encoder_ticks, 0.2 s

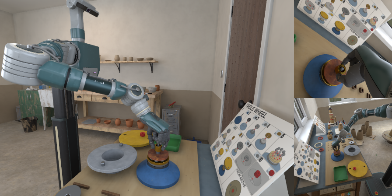R joints 69 56 -92 98 41 -51 63, 590 -228 124, -1 -1 -100, 100 -3 -1, 12, tips 15 27 124, 15 63 125, 7 45 64, -10 41 57, -22 41 52. Torso joints 797. Base. Camera 701 -738 400, -29 94 -17, 95 30 1
2834,2683,1001,3162,2515,1466,2761,12,15,27,124,15,63,125,7,45,64,-10,41,57,-22,41,52,797,0,0,2048

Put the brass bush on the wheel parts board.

2868,2701,1020,3216,2549,1411,2749,0,16,43,120,18,46,120,6,45,62,-10,42,57,-22,42,51,797,0,0,2048
